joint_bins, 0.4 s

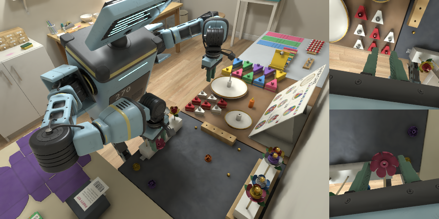R joints 128 36 -103 124 -84 80 -100, 389 -125 167, 1 0 -100, 11 -99 0, 55. L joints 129 67 -90 128 -76 98 -118, 376 292 249, 0 1 -100, 0 -100 -1, 24. Torso joints 431. Base. Camera 760 -457 819, -51 53 -68, 76 64 -7

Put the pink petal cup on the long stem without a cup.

149 126 146 157 156 135 153 123 129 128 126 128 128 127 128 56 129 128 128 128
